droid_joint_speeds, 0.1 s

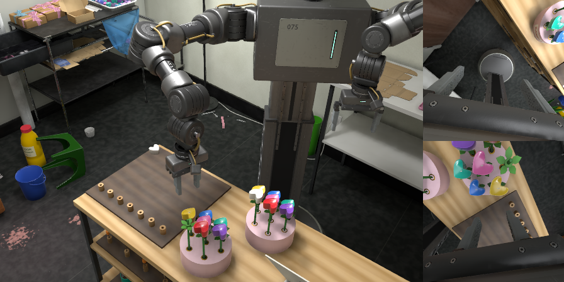R joints 102 40 -116 88 -72 9 -79, 564 -364 221, 1 -1 -100, 59 -81 1, 49. L joints 128 14 -121 136 -51 12 -153, 364 129 321, 0 0 -100, 0 -100 0, 110. Torso joints 889. Camera 1430 -232 1043, -80 -6 -60, -8 100 0

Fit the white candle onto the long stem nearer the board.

[-0.10, 0.69, 0.06, 0.87, -0.02, -0.42, 0.92, 0.55, 0.00, -0.02, 0.01, -0.01, 0.00, 0.01, 0.01, 0.00, 0.000]
